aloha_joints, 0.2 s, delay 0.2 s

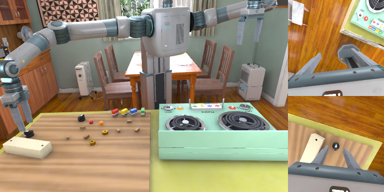R joints 75 100 -100 60 -75 70 69, 247 -908 71, 0 0 -100, -93 37 0, 64. L joints 109 55 -86 125 -70 99 -107, 459 261 330, 0 0 -100, 0 -100 0, 128. Torso joints 777. Base. Camera 1165 -752 507, -82 40 -40, 46 89 -5
[1.905, 0.952, -1.505, 2.187, -1.214, 1.730, -1.872, 1.00, 1.314, 1.739, -1.743, 1.047, -1.310, 1.225, 1.209, 0.50, 0.777, 0.000, 0.000, 0.000]

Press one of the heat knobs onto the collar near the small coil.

[1.905, 0.952, -1.505, 2.187, -1.214, 1.730, -1.872, 1.00, 1.284, 1.701, -1.822, 1.008, -1.232, 1.145, 1.178, 0.22, 0.777, 0.000, 0.000, 0.000]
